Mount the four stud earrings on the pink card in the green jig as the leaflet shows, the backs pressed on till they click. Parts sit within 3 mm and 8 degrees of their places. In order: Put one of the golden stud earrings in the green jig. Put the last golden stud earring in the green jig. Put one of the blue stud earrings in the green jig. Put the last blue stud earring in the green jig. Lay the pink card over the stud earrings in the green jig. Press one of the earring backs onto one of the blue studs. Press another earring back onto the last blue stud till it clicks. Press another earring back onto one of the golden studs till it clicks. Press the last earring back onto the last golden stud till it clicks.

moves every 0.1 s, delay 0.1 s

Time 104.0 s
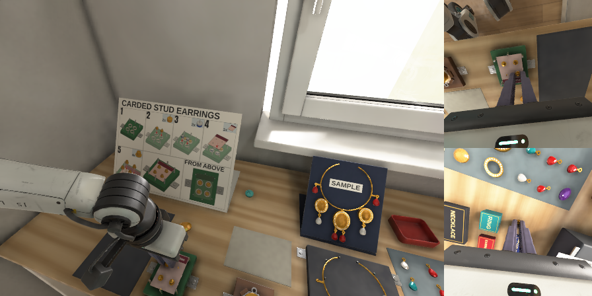C536 R656628272500600500512500599006e631554202 L469622303504599513404500529015e398526281

R500468500e500498499 L495471499e492482490
R500455500500499501500e501498500 L478470497e478482478
R500449500500496501500 L461478496e464489466
R498445500499494500500e504480502 L451488494
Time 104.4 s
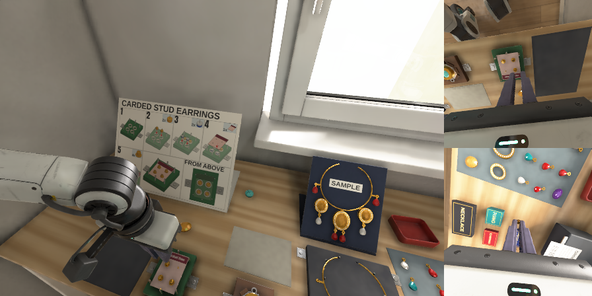C536 R656613272499600500511500599006e631552202 L462611303504599513404500529015e388520272

R494446500499492500500e505469503 L447496494
R481453503500491500500e503468500 L447499494
R467462506500491500500 L450500494
R455477507500491500500 L457500495
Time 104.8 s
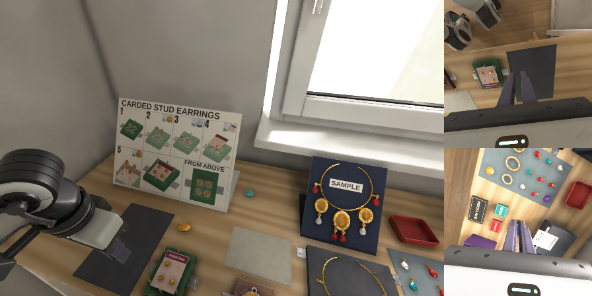C536 R652594273500600500500500600006e632543202 L443609300505599513404501529015e376522257

R449491509500490501500e498469499 L464500496
R446499509499489501500e499467500 L472500497
R443501509500489501500e502486509 L480501498
R444501510501489501500e506503515 L490501499
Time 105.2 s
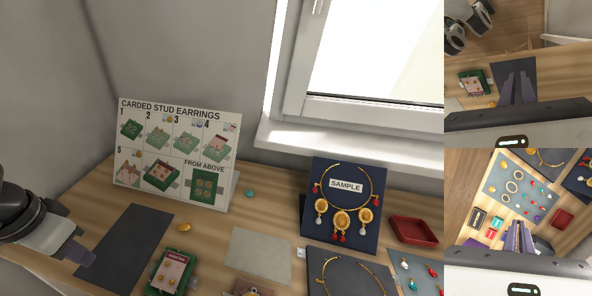C536 R628587276501600500483501599006e633533204 L426609298505599513404501529015e367529240

R445500509500489502500
R445500510500489501500
R444501510500488501500
R444500509500488501500
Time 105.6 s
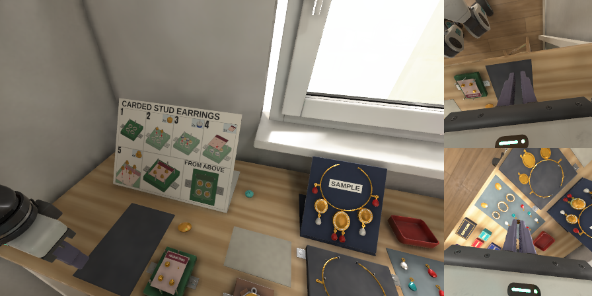C536 R604588281501600500467500594006e637534216 L424610298504599513404500529015e367529240

R444500509500488501500
R445500509500488501500
R445500509500488501500
R444500509500488501500
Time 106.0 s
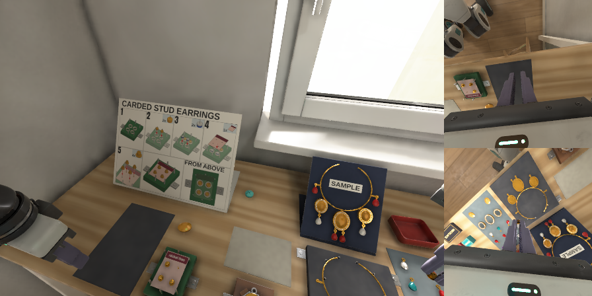C536 R580588284501600500450500587006e637538244 L424610298504599513404500529015e367529240

R444500509500488501500e478509574 Le500500499
R445500509500487501500
R445499509500487501500
R444500509500488501500e457499561
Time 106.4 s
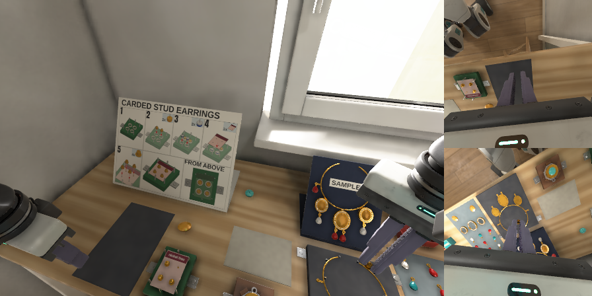C536 R556587288501600500435500576006e624540276 L424609298504599513404500529015e367528240

R444500509500488501500e454491551
R444500509500488501500e451485544
R445500509500489501500e452483536 L499500500
R445500509501489501500
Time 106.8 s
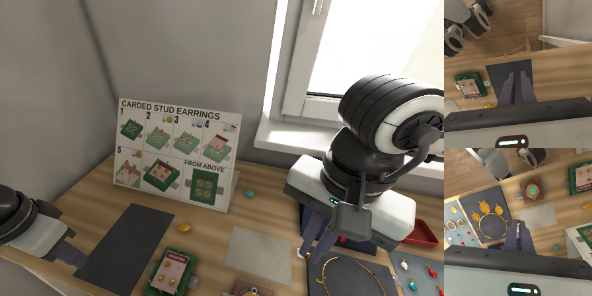C536 R532588292501600499423501563006e602536296 L424610298504599513404500529015e367528240

R445499509501489501500
R444499509500489501500
R445500509500489502500
R445500510501490502500
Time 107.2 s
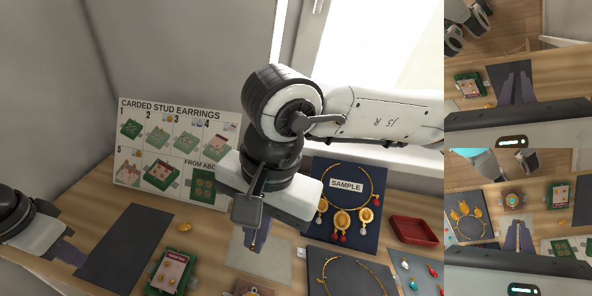C536 R508587296501600500413501550006e578533306 L424609298504599513404500529015e367528240

R445501510501490501500
R446506509500491501500
R449513509500491501500
R461527508501492501500
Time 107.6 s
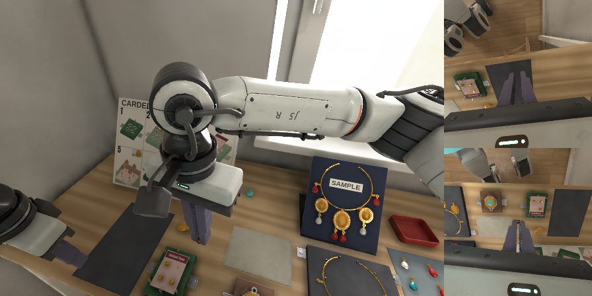C536 R488588299501600500408501539006e561533308 L424609298504599513404500529015e367528240

R475539506501493502500
R488542503
R496538502
R500529501
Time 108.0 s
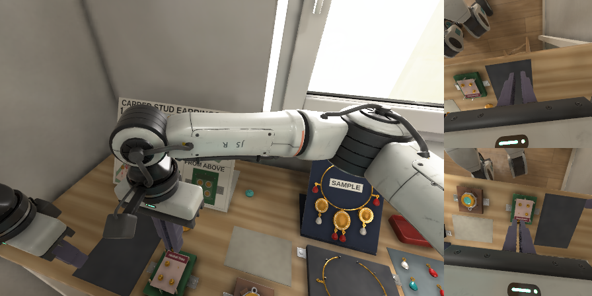C536 R475604301500600500405500530006e550542308 L424609298504599513404500529015e367528239

R501521501500500500500
R500511500
hold
hold
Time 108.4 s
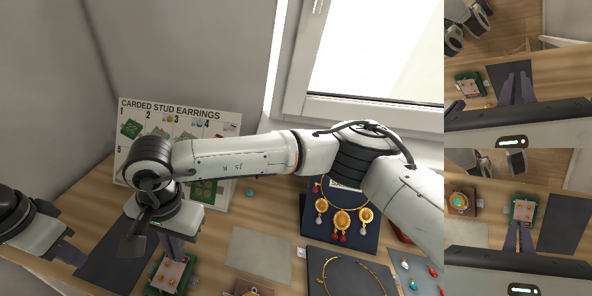C536 R475612301500600500405500530006e551545308 L424609298504599513404500529015e367528239

hold
R500509499
R500518499
R500518499
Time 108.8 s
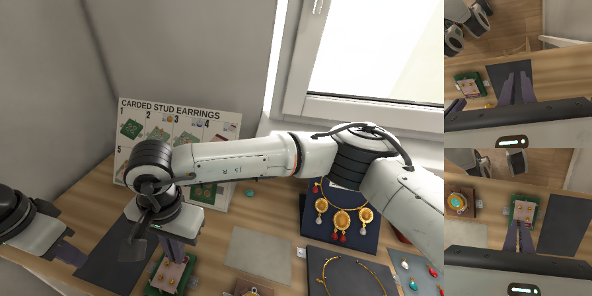C536 R475615301499600500405499530006e551547308 L424609298504599513404500529015e367528239

R501512499
R500508500
R500506501
R500505500
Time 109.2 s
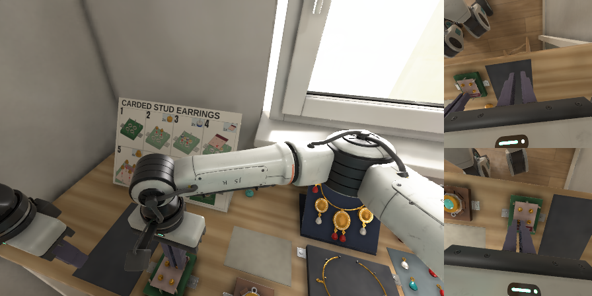C536 R475619301499600500405499530006e551549307 L424609298504599513404500529015e367528239

R500503500
R500502500
hold
hold
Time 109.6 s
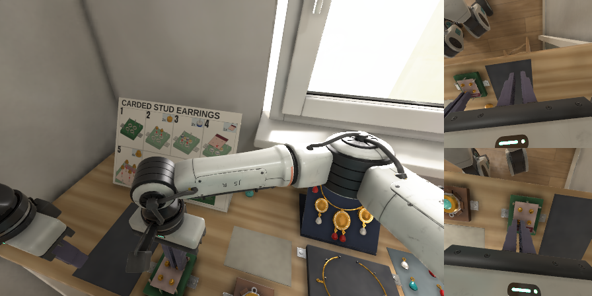C536 R475621301499600500405499530006e551550307 L424609298504599513404500529015e367528239

hold
R500504500
R500509500
R500511500
R500513500
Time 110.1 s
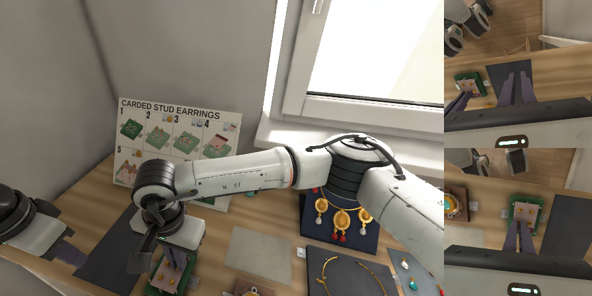C536 R475622301499600500405499530006e550550307 L424609298504599513404500529015e367528240

hold
hold
R501505500
R501499500
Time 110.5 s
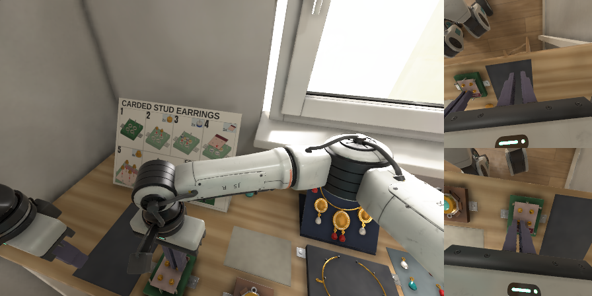C536 R475622301499600500405499530006e550551307 L424609298504599513404500529015e367528240

R500496500
R500495500
R500496500
hold
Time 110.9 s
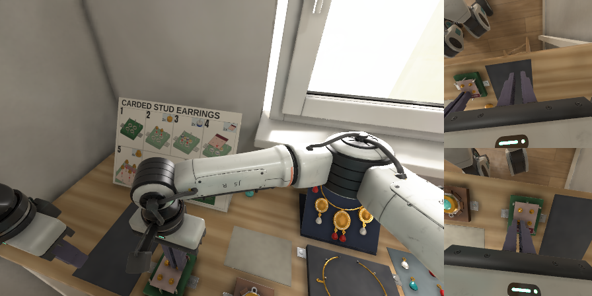C536 R475621301499600500405499530006e551550307 L424609298504599513404500529015e367528239

hold
hold
R500503500
R500505500500500500510
R500504500500500500508
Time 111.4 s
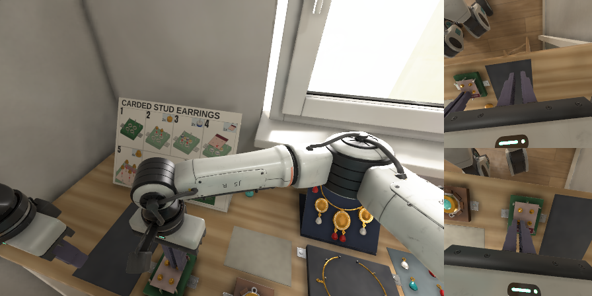C536 R475621301499600500405499530006e551550307 L424609298504599513404500529015e367528239

R500501500
hold
hold
hold
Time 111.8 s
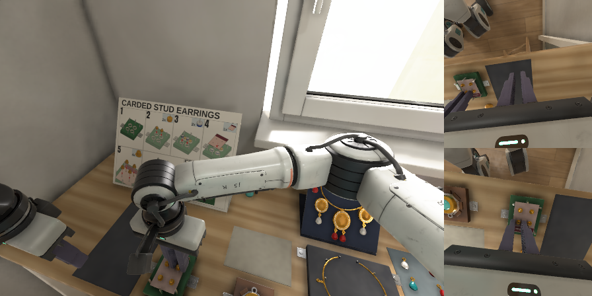C536 R475622301500600500405500530014e551550307 L424609298504599513404500529015e367528239

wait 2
R500488500
R500475499500500500520
R498466493
R496463486500500500540
